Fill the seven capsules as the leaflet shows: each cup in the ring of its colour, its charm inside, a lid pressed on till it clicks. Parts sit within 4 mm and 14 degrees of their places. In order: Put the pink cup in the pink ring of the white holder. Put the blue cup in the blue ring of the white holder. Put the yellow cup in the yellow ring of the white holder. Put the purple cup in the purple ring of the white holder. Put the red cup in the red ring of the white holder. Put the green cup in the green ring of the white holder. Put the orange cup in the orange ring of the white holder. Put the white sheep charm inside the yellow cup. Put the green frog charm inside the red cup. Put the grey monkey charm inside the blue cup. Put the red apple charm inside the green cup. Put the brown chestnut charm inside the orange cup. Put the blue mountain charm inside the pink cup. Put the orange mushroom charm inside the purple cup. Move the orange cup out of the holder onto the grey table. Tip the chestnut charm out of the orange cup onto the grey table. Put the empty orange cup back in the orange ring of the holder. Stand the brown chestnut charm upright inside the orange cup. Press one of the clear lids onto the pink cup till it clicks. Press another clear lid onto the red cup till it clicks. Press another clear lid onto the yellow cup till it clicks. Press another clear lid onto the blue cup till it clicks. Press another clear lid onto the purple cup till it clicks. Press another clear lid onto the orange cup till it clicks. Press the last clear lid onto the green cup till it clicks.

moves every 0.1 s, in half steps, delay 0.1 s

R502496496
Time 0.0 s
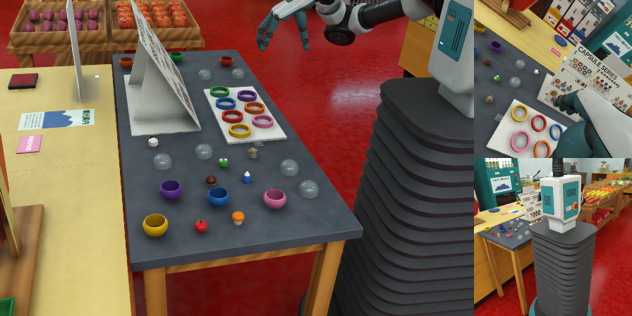C533 R538599536500600500401500485096t515488623i521606624m504606625r487607622l472604602e588600595

hold
Ri501500500r500489501l500498501
Ri502500500m501500500r500458494l502476507
Ri502500500m502500500r502437467l506446496
Rm502500500r503450448l507439468
Rr502478457l505462455
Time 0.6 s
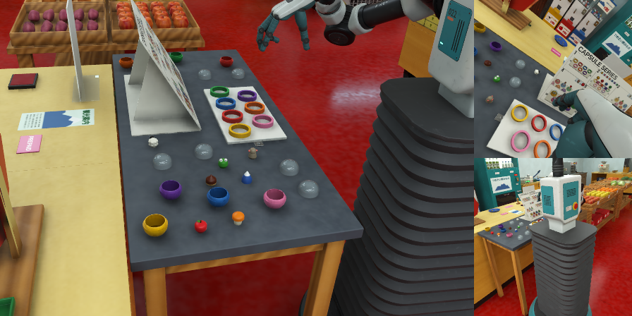C533 R538599536500600500401500485096t515488623i523605624m506606625r489543590l477549597e587600595

Rl501489465
R500498498l500500486
Rr500500498l501500496
Rr500500498l501500498
Rr500500498
R502496498500502500500r500500498
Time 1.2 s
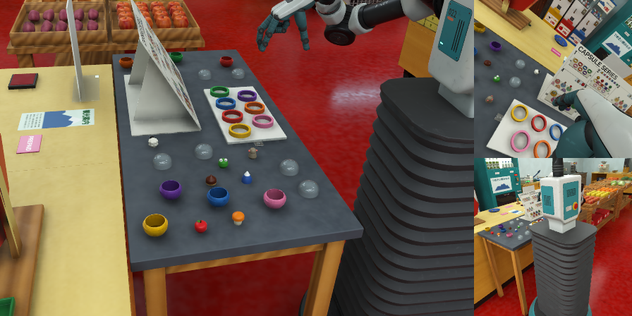C533 R537599536500600500401500485096t515488623i523606624m506606625r490539568l479538561e588600595

R502496498498504498500l500501499
R502496498496506498500
R500498500496508498500r500501499
R500498500496508498500l500501499
R500496500494510496500
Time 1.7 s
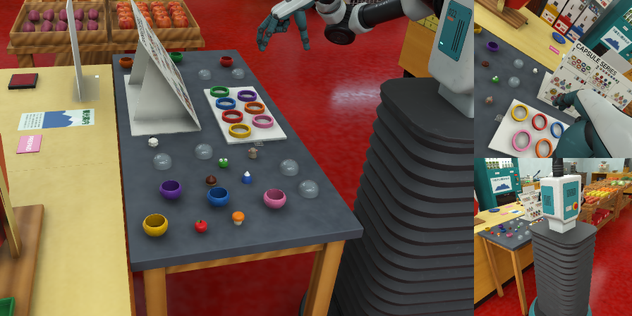C533 R537599537502600497400501490096t515488623i523606624m506606625r490540567l479539560e588600595

R500496500492512496500
R500496502492514496500
R500498504492514494500
R500496504492516494500
R498496504490518494500
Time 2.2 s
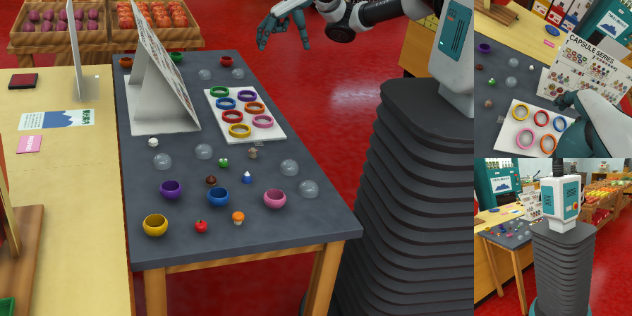C533 R537599538506599489400506502096t515488623i523606624m506606625r490540566l479539559e588598596

R498496504488520494500
R498496506488522492500
R498496506488524492500
R498494506488524492500
R498494508486526492500
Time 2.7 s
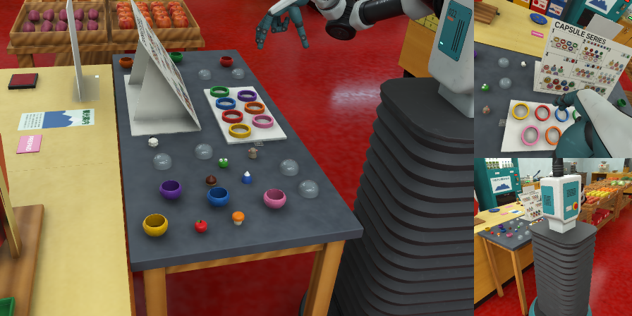C533 R537599539509597478403513519096t515488623i523606624m506606625r490540566l479539559e589597598

R498494510486528492500
R498496510486530492500
R496494512486532490500
R496494512484534490500
R494492514484536490500
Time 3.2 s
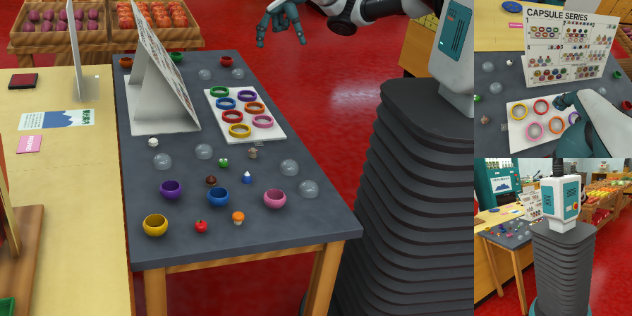C533 R535598542509592462414526543096t515488623i523606624m506606625r490540566l479539559e590594601

R496492514484538490500
R494490518484540490500
R494492518484540490500
R494492520484542490500
R494490520484544490500
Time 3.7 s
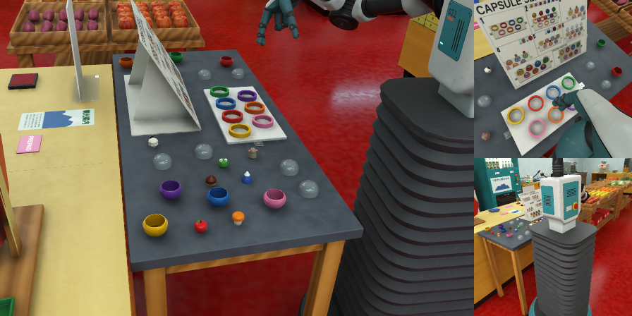C533 R533596547501585447436541565096t515488623i523606624m506606625r490540566l479539559e592590604

R494488522484546490500
R494488524484548488500
R494490526484550488500
R494490528484550488500
R498490524482550488500
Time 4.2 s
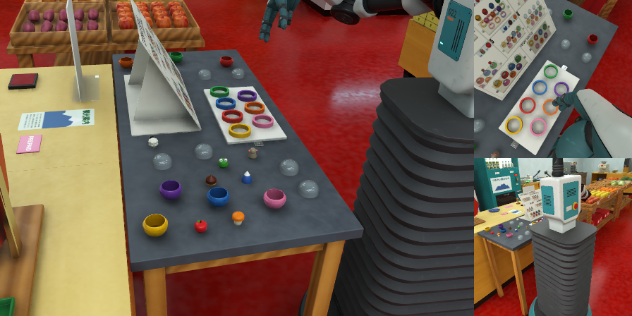C533 R531594553484577439473556578096t515488623i523606624m506606625r490540566l479539559e593586606

R506494508476546486500
R520502476468530482500
R537508443460506477500
R547508421454488477500
R555500415452482477500
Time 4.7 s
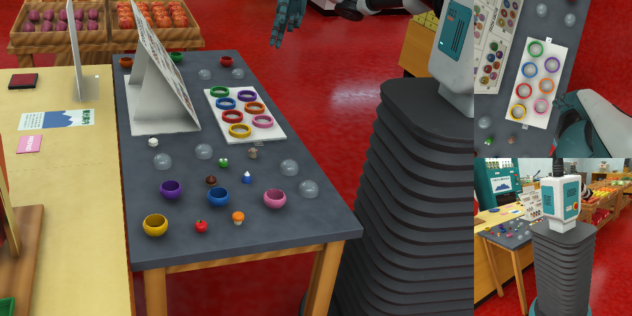C533 R537594545484560422499579561096t515488623i523606624m506606625r490540566l479539559e597586608

R559490415448484475500
R559480419446486473500
R557472427446490471500
R553462435444492467500
R547454443445496463500
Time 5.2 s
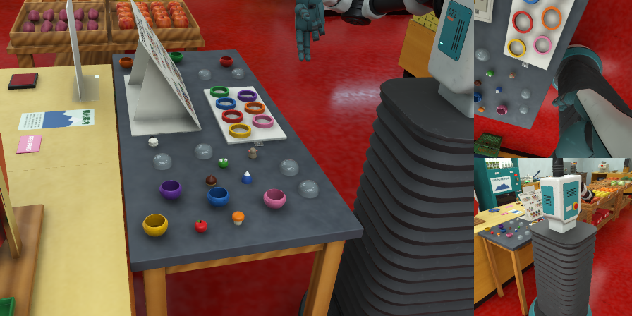C533 R552588526502521402517596521096t515488623i523606624m506606625r490540566l479539559e602590608

R541446451445498461500
R533440460445502457500
R522436470445506453500
R510436480447508449500
R498438490449510447500
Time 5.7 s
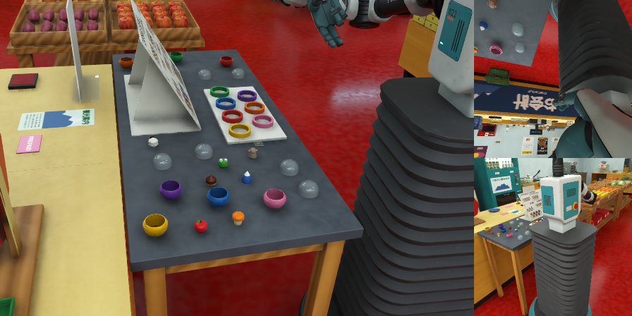C533 R559572518497473404553581476096t515488623i523606624m506606625r490540566l479539559e608593609

R484442500449512443500
R472450510451514439500
R460458519451516435500
R448472527453516433500
R440488531457516429500
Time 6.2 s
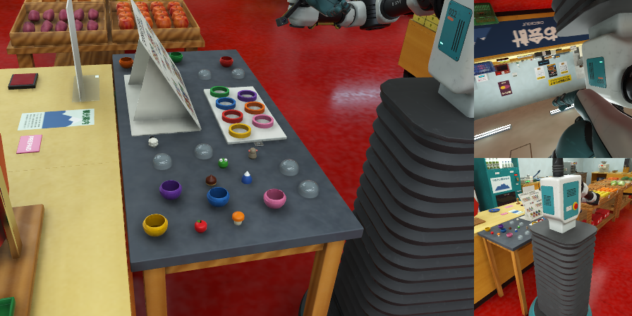C533 R550560523462447424578526443096t515488623i523606624m506606625r490540566l479539559e616595610

R433504535459516427500
R429522539461516423500
R427544543463516421500
R429564543465516420500
R437582541467514420500
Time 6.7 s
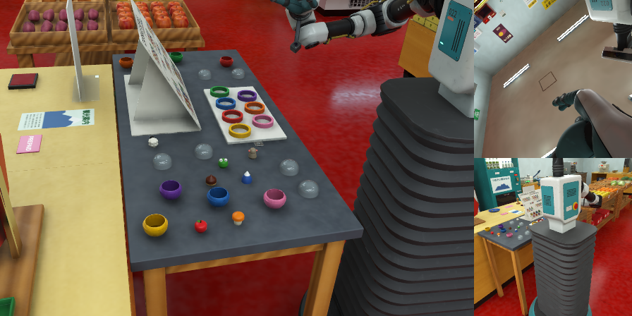C533 R531568535422466447563455437096t515488623i523606624m506606625r490540566l479539559e624598609

R447600537467514416500
R458620531471516416500
R474614516491524440500
R486568496520530486500
R492514480546534527500
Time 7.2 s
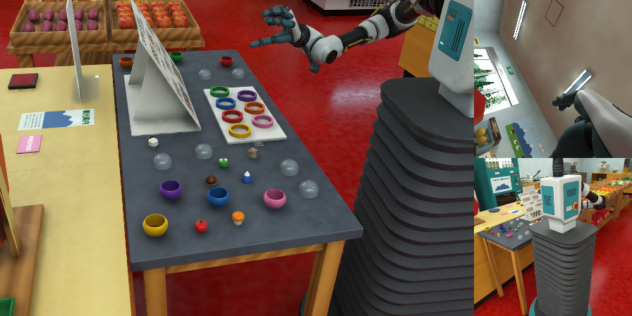C533 R522595542406506466518423438096t515488623i523606624m506606625r490540566l479539559e633599609

R490480476557534547500
R492468478559534551500
R494464482557534551500e502542468
R496460486557536551500e500540468
R496456488555536551500e498540466
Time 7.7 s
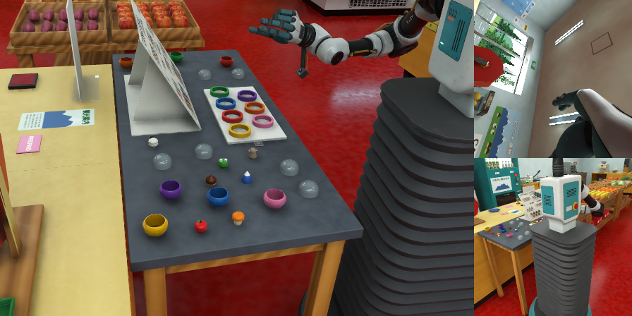C533 R520587539404474492516472405096t515488623i523606624m506606625r490540566l479539559e635612599

R490452492543538541500e491552452
R476462492508524512500
R466476484466502484500
R466490472442482465500
R473496456441470459500
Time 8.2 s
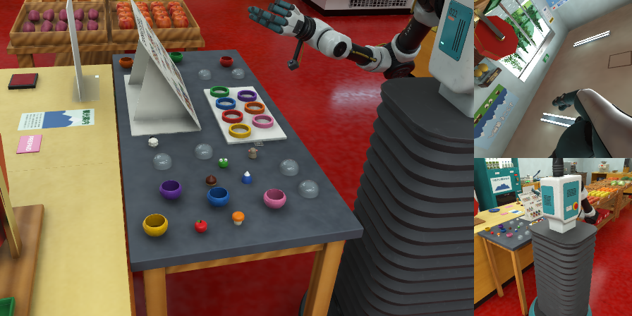C533 R515579536405471505504470405096t515488623i523606624m506606625r490540566l479539559e630626585

R477504442455466457500
R483518440483470458500
R489534450509478460500
R493544462523482462500
R498548472527484464500
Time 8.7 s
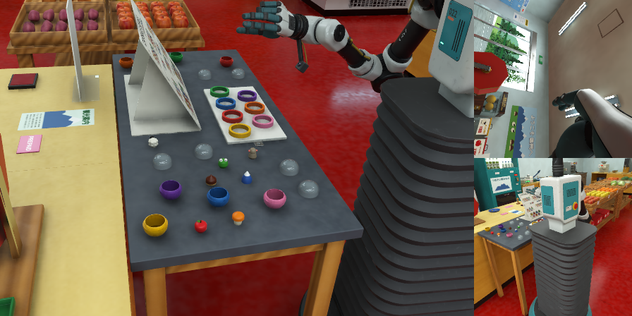C533 R510587523401506486510456411096t515488623i523606624m506606625r490540566l479539559e620630577

R502548478529486464500
R508546484530486466500
R512544488528488468500
R514544494528488468500
R518540498528490468500
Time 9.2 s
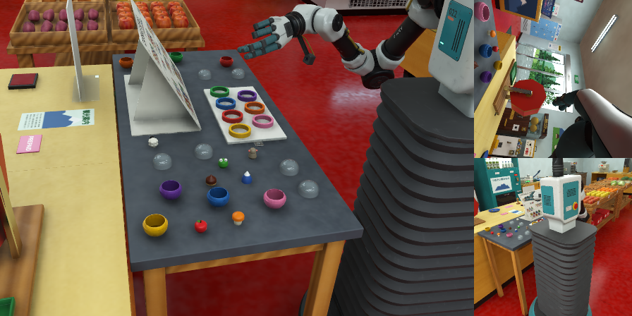C533 R513600520409537481511476403096t515488623i523606624m506606625r490540566l479539559e614628579

R520538504530490468500
R524536508528492470500
R526532514528494470500
R528530520528494472500
R528526522528494474500
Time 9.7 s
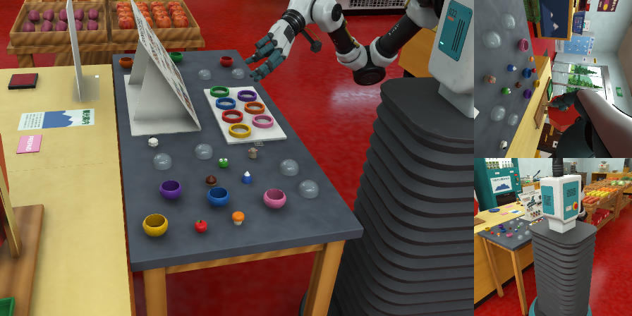C533 R519611524423563488514498401096t515488623i523606624m506606625r490540566l479539559e607625581

R528522526528496474500
R530518528530496474500
R530514532528496476500
R530512534528498478500
R529508536528500478500
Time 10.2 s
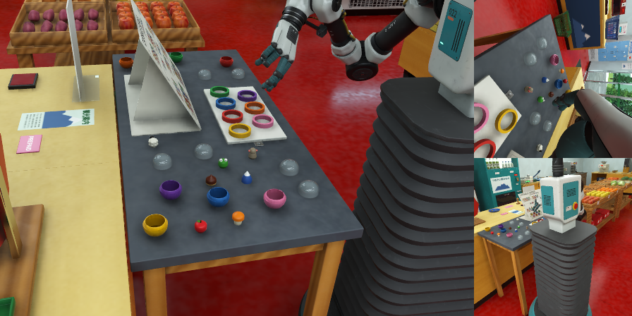C533 R527617533438579504519520404096t515488623i523606624m506606625r490540566l479539559e602622582

R529506536526502476500
R526506534518512474500
R518506522506528476500
R508506506496536478500
R500506494488540482500
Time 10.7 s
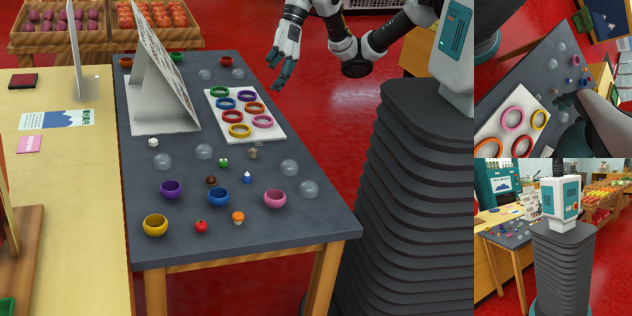C533 R533620541458588521509527404096t515488623i523606624m506606625r490540566l479539559e599622580

R494508488484538486500
R494506486484536488500
R494506486484534488500
R494504486484534490500
R494504486486532490500
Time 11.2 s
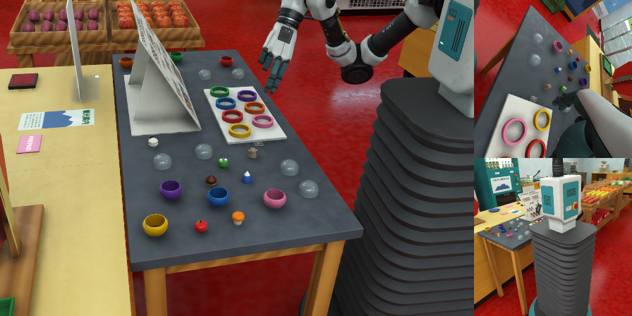C533 R532622538476595518480514403096t515488623i523606624m506606625r490540566l479539559e599624577

R496504488486530490500
R496504488486526490500
R496504488488526490500
R496502488488524492500
R496500488490522492500
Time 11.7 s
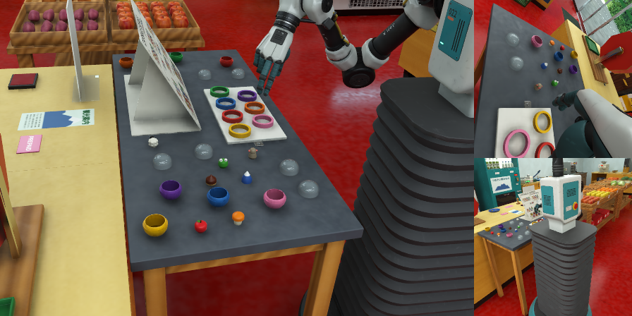C533 R531624535488599511458506409096t515488623i523606624m506606625r490540566l479539559e600626574

R496502490490520492500
R496500490490518494500
R496500490492516494500
R496500492492516494500
R498500492494514496500
